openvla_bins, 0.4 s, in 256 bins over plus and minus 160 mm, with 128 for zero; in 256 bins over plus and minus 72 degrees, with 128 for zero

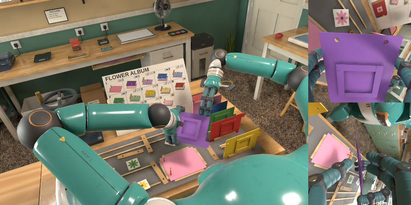R 194 40 825, -28 93 -23, -32 -32 -89, 22, tips 0 -20 146, 12 19 146, -12 18 146. L 95 91 843, 36 23 91, 23 -96 15, 111, tips 0 66 146, 12 -62 147, -12 -62 147. Base. Camera 1638, -10 -80 -59

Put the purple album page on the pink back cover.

146 108 153 146 118 124 43 128 128 128 128 128 128 128 128 128 128 146 131 111 120 121 194 128 128 128 128 128 128 128 128 128 128 128 128
